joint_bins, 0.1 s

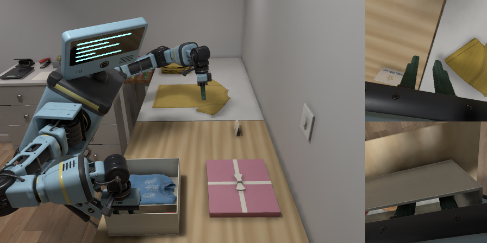R joints 120 104 -82 124 93 -93 -72, 329 -508 833, -1 0 -100, -100 -3 1, 33. L joints 134 35 -82 86 -83 97 -127, 590 182 940, 7 -10 -99, 0 100 -10, 26. Torso joints 280. Base. Camera 569 -1177 1581, -6 87 -50, 100 4 -4

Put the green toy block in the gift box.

128 128 128 128 128 128 128 110 128 128 128 128 128 128 128 60 128 128 128 128
